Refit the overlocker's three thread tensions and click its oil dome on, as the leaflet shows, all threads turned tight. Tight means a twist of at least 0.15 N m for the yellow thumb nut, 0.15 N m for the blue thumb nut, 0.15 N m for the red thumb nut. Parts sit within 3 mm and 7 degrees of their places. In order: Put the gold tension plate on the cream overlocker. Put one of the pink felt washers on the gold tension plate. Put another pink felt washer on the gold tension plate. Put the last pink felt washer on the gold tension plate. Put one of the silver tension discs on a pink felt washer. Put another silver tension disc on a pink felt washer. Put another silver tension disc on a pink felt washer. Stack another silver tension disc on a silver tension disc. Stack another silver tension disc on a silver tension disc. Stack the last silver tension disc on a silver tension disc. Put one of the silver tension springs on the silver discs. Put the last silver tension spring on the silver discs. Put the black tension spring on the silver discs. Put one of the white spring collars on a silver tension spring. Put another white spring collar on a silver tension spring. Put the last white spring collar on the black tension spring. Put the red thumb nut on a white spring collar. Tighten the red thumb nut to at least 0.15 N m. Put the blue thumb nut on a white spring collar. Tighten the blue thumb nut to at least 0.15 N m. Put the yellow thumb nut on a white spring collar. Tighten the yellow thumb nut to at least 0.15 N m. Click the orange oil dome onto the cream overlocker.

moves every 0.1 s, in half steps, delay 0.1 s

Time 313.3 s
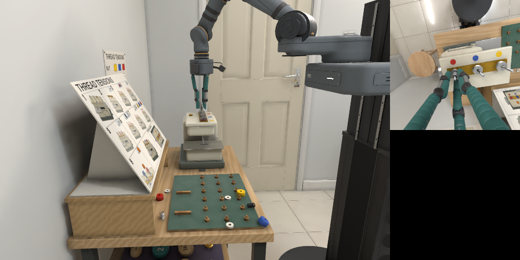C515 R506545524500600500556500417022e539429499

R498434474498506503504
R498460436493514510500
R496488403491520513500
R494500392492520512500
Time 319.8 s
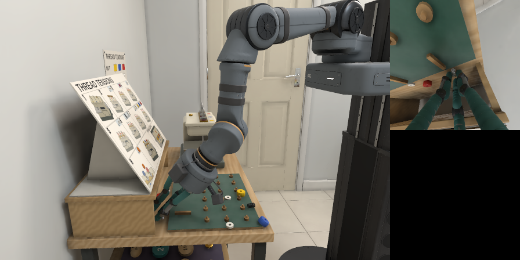C515 R473598397439578513519531407014e531482395

R500502500
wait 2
R512482496
R526462494
R540442491
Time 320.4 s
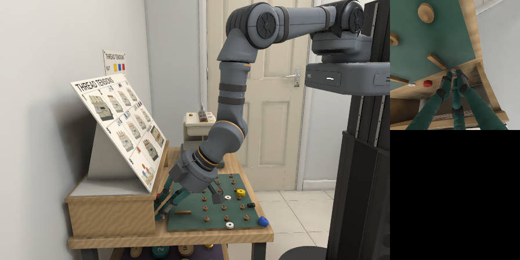C515 R475595396439578513519530407014e532478394

R551436493
R552442509503502499500
R546458531
R530486566502504501500
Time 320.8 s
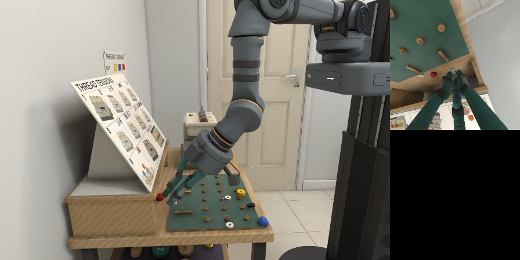C515 R485583397439578513519531407014e536465392

R518510594500506500500
R514522608500506500500
R514522611500506500500
R516522608500506500500
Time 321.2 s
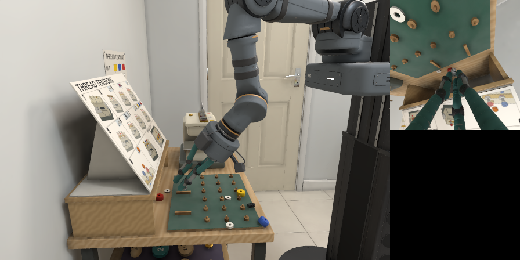C515 R490585417440578516515531406014e527468406

R516522605501506498500
R512520597
R511520584500504500500
R507526553
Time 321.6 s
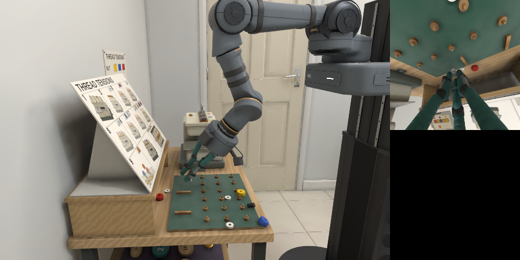C515 R492589439441578518512531406014e520475426

R503532524500502500500
R502528508
R501520503
R500510500
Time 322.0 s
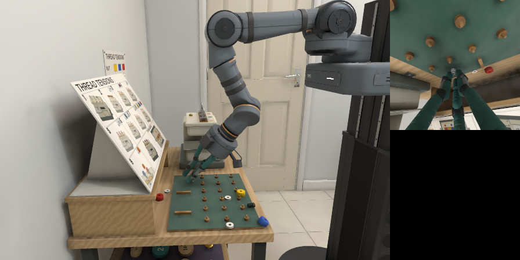C515 R493595444440578519511531406014e519481430

hold
hold
R500500500
hold
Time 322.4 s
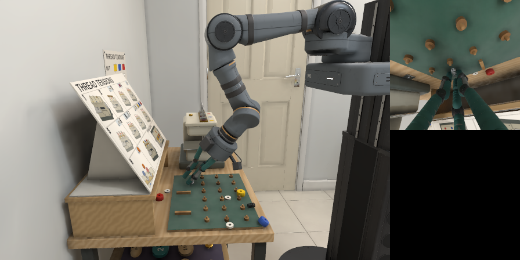C515 R493596444441578519511531406014e519481430

R500500500500500500511
R500500500
hold
hold
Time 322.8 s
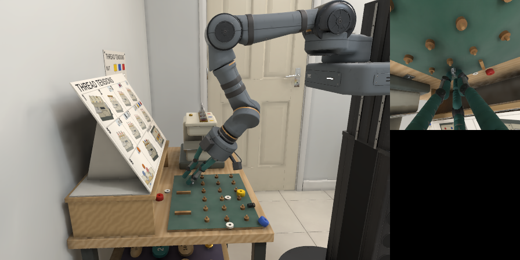C515 R493595444441578519511531406021e519481430

hold
hold
R500494500
R500482500
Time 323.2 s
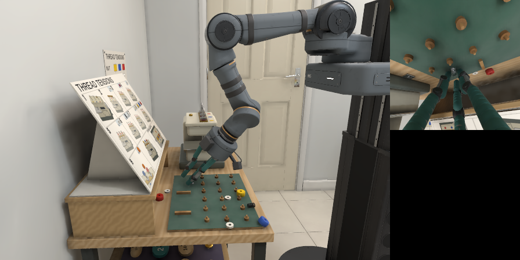C515 R493595444441578519511531406025e519480430

R504468498501502503500
R512460496502504504500
R517464492505508511500
R524482490508512520500
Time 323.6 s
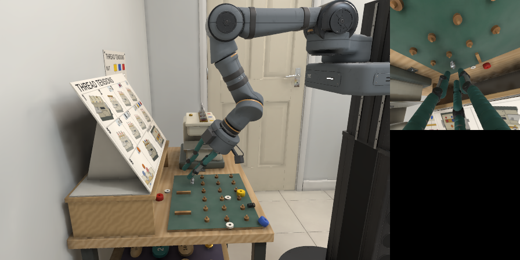C515 R495587443438576522507532406025e521475426

R527500489510514521500
R522510489507510514500
R514516493504504508500
R508516498
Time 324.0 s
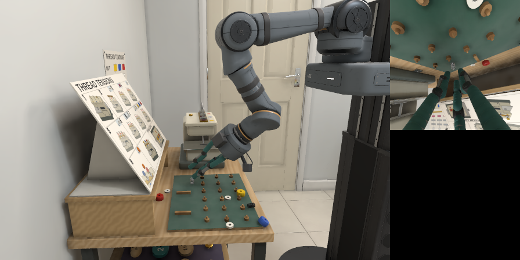C515 R500589441432567529497537407025e526484416

R503512499
R500506500
hold
hold
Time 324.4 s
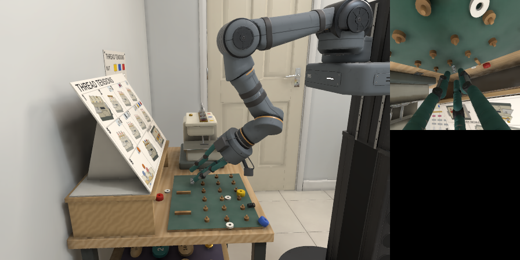C515 R500590441432567530497537407025e527486416

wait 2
R491510506500510500500
R483518510500520500500
R482518509500522500500
R487514505498518499500
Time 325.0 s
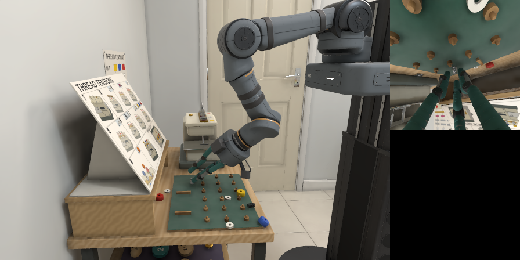C515 R498593442435567536488537408025e528487412

R493514503
R497512501
R500508500
hold
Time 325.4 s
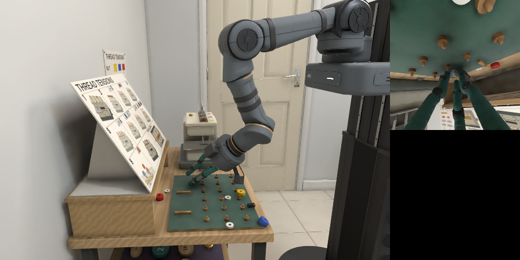C515 R496595443437567539483537409025e528488411

R500506500500500500490
R500506500500500500490
R500506500498500499490
R499504502498500499491
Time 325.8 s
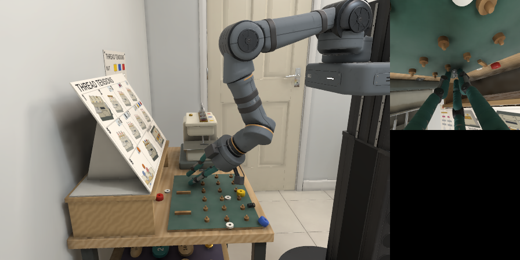C515 R496596443437567539482537409017e528488411

hold
hold
hold
hold
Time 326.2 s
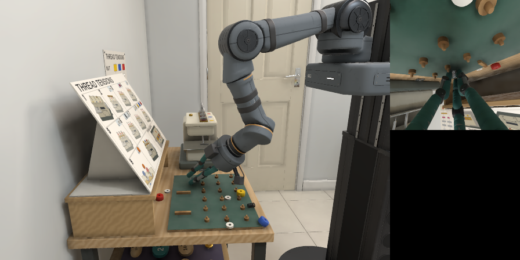C515 R496596443437567539483537409015e528488411

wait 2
R500478500
R501456503498502499500
R503442507483518489500
R508440513467534480500
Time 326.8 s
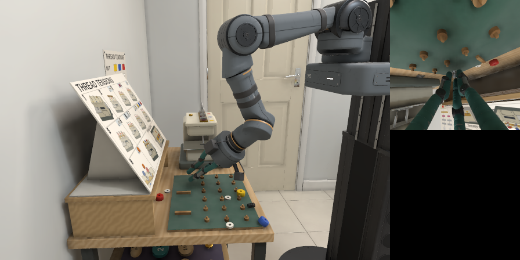C515 R497590443439569539481535408016e526477413

R513436521458542476500
R517434528455544477500
R520422535456544480500
R522410539456542483500
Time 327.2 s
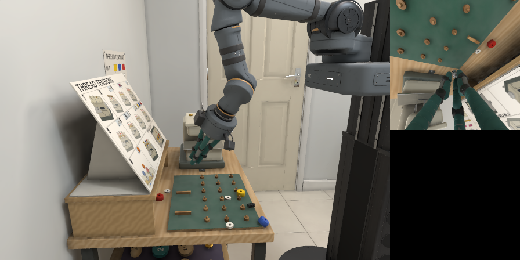C515 R499575448463588530456512411015e526447428

R522404542458540486500
R521402543459538489500
R520404545461534493500
R518408548463532494500
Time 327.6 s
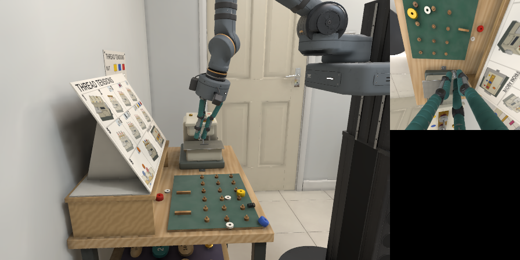C515 R503554456477597511433492426015e539423448

R518420563466532494500
R513436574466534494500
R509458590464534493500
R507476601462534491500
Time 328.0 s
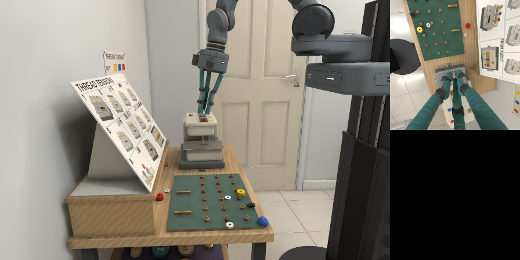C515 R507538470481598492417480448015e549415466

R505486607461534493500
R505492607463532494500
R504494609465530498500
R504494602467528502500
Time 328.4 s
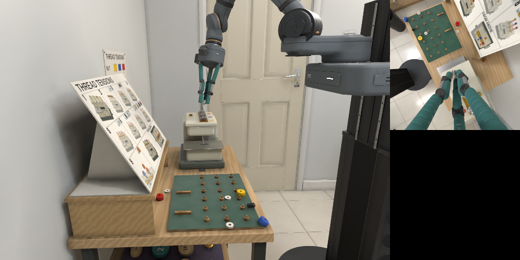C515 R508535493482593469406474477015e549421494

R502496579465522505500
R500498553466516508500
R498504535466516508500
R499510523467516506500
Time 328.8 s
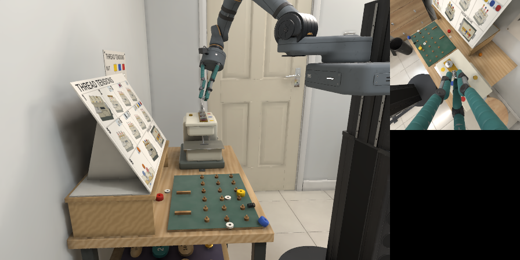C515 R508534509473582450405468498015e552430516

R500512514478512504500
R501512506
R501508498
R499504497
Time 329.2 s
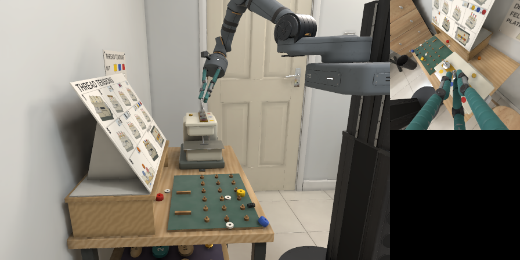C515 R509537511468574441406466509015e553436523

hold
hold
hold
hold
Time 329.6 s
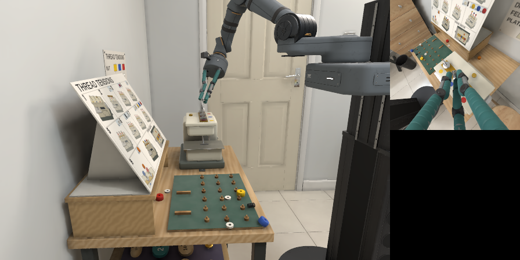C515 R508537511468574441406467509015e553436523

R497506501
R496510502
R498512503500504500500
R499512502500510500500
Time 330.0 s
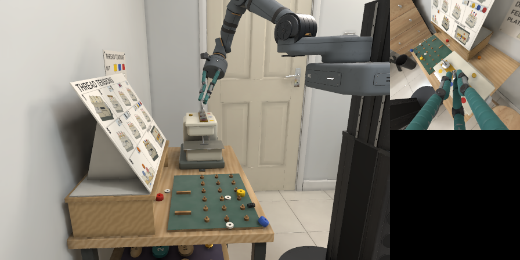C515 R508538511468574441406467509015e552437523

R501510498500512500500
R503510499500510500500
R503506499500506500500
hold
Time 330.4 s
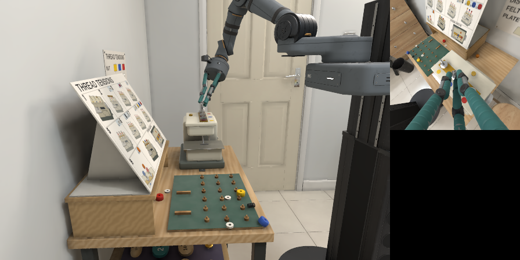C515 R508541511463574444407467516015e553437524

R500500500
hold
R500504500
R500520500
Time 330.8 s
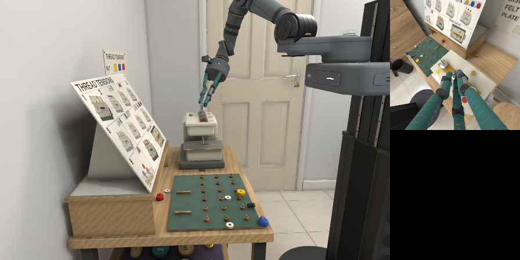C515 R508541511463574444407467517015e553437524

R500534500
R500544500
R497538493
R496520492
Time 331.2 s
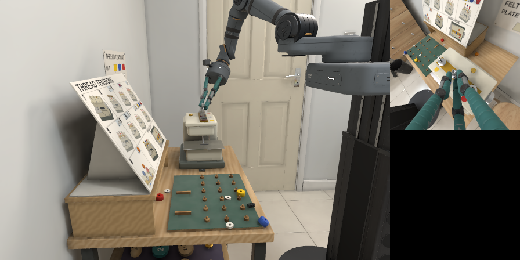C515 R509547512463574444407466517015e552442526

hold
hold
hold
R499500502
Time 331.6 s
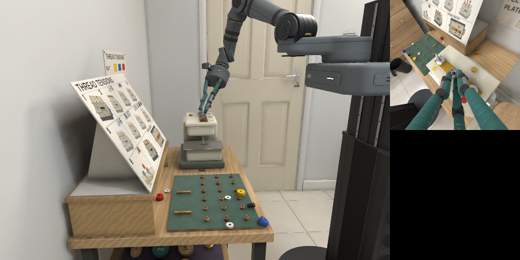C515 R508548512463574444407466517015e552443526

R503496507
R502482508
R502466504
R501462498
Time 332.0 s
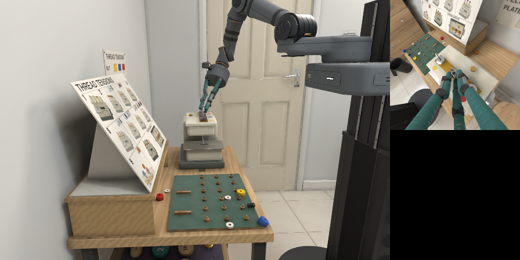C515 R508545513463574444407467517015e553440526

R499466494
R495476489
R496488485
R496496488
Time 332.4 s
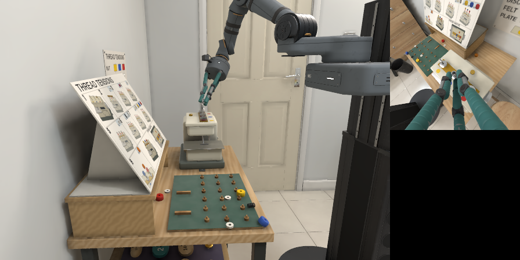C515 R508539512463574444407467517015e554436522

R497498493
R498498496
hold
hold
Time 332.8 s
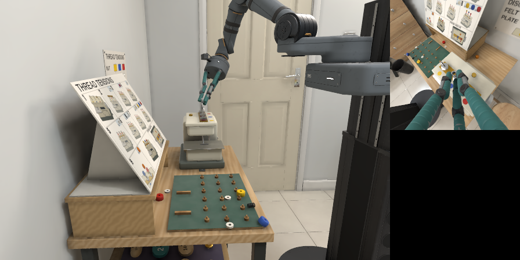C515 R508538510463574444407467517015e553435522

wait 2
R500506500
R500512500
R497512501
R499512502
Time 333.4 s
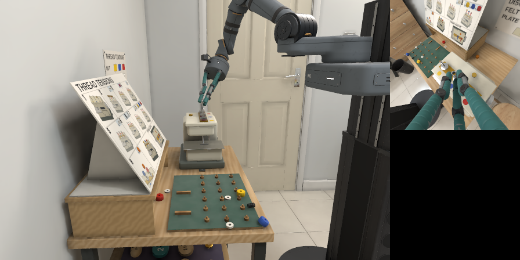C515 R508540510463574444407467517015e553437523

R500510500
R500510500
R500510500
R500510500
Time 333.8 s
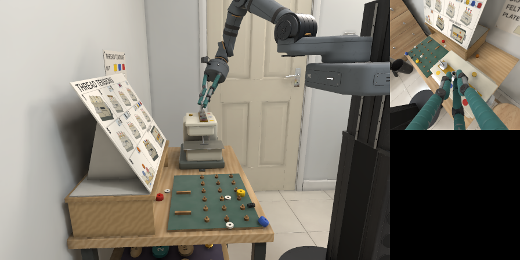C515 R507542510463574444407467517015e552438523

hold
hold
hold
R500510500508500496500
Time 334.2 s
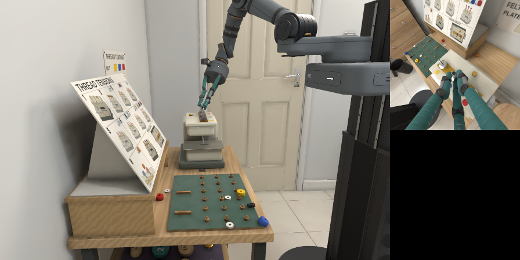C515 R507543510463574444407467517015e552439523

R500520500514500490500
R500522500517500490500
R500518500517500490510
R502510501510500492509
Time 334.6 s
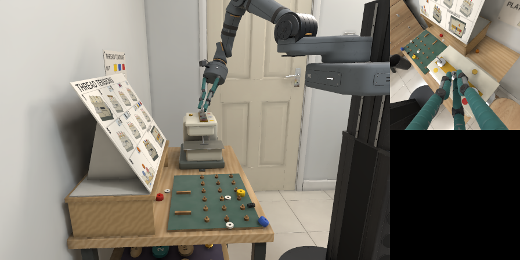C515 R507547510468581451405471514015e549437518

R502502501504500498500
hold
hold
hold
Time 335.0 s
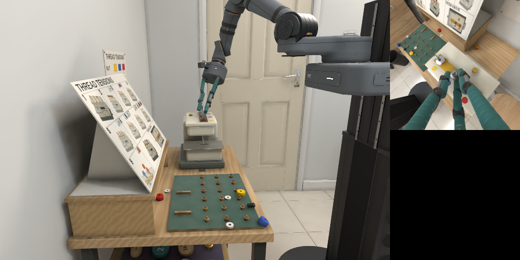C515 R508548510469583454405472513024e549437517

R498462499
R501430496
R507436478503502492500
R511462455503504485500
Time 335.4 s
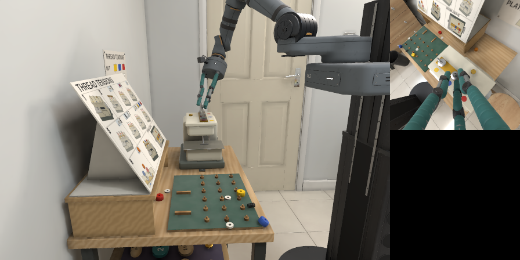C515 R508539510469584455405472513024e552429512

R514490425505508475500
R518508406507510468500
R522514396508510467500
R525516396510512468500
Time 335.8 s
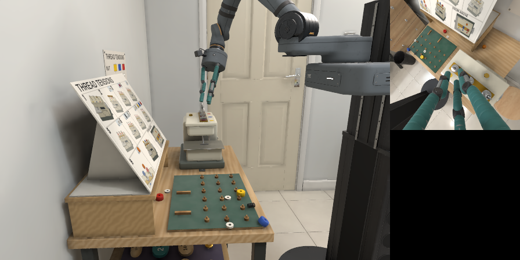C515 R511537493483590460402490519024e548422495

R525522399510512471500
R523528402511510473500
R521534412513510470500
R518536423514512468500
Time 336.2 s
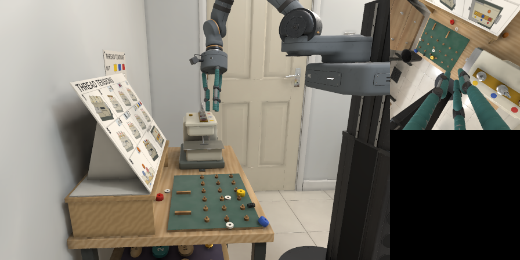C515 R517542471500595468404509527024e541422477

R515542428515514467500
R517546429518516466500
R519552421521516469500
R518556416522514471500
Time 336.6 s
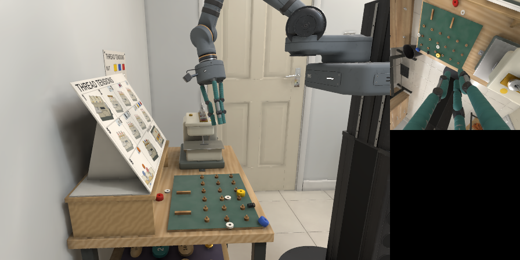C515 R520552456522595479413529539024e530430461

R519558414521514473500
R519558414523516472500
R519558414525514474500
R519558414524514475500
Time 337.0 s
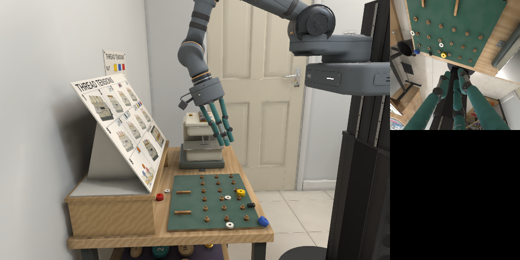C515 R525565437541591492425538554024e519446441

R519556414526514476500
R518556416526512476500
R516556416525510478500
R515554421523510480500
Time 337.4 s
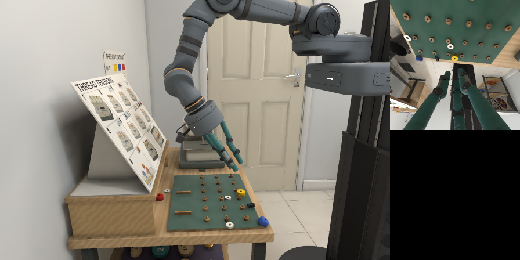C515 R529577419558581506438539568024e516469421

R513542439523508484500
R509530458518506488500
R505526472509506494500
R502530479
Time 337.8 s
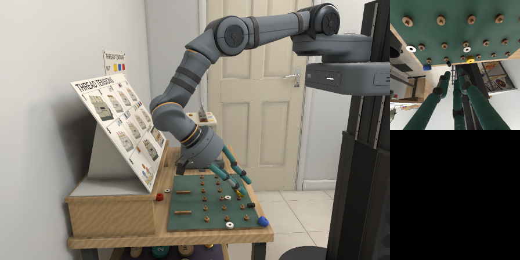C515 R532585407567572515446534577024e521491413

R499526487
R497518493
R497510498
R498506499500500500500
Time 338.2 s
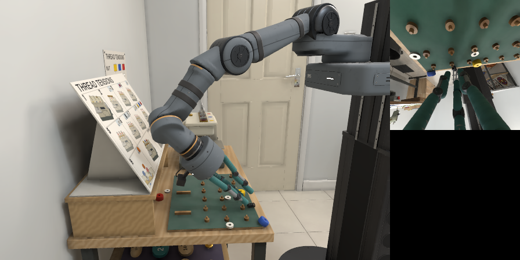C515 R533590404568572515447534577024e522497413

R498502499
hold
hold
hold
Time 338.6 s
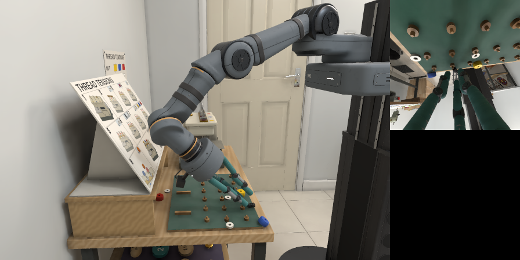C515 R532590404568572515447534577024e523499413

R509508504500502500500
R518516505
R520518506500502500500
R517516504499502502500
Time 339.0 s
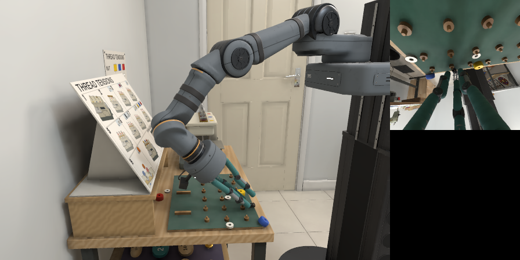C515 R535593405568572514448534578024e522498413

R508514503499502502500
R502512501
R500508500
hold
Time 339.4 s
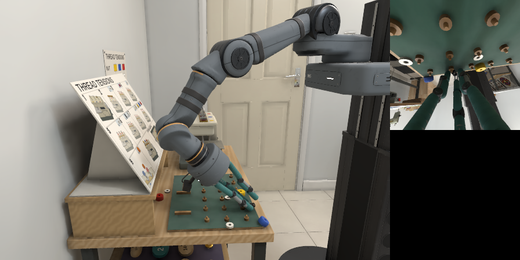C515 R536594405568572513448535578024e522498413

R500506500500500500490
R500506500500500500490
R500506500500500500490
R501504503500500500490
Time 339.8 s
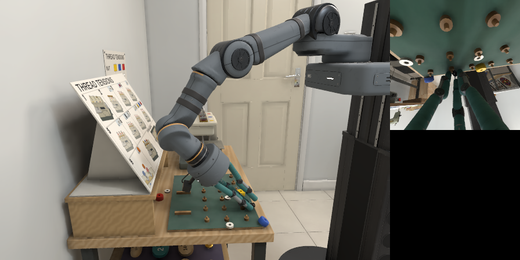C515 R536595405568572513449535579017e523498413

hold
hold
hold
hold
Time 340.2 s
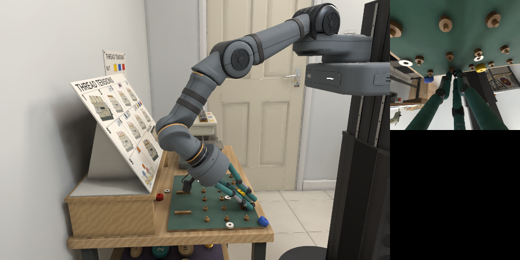C515 R536595405568572513449535579015e522498413

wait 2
R500480500
R501456503498494499500
R498444511480466494500
R494448523462434489500
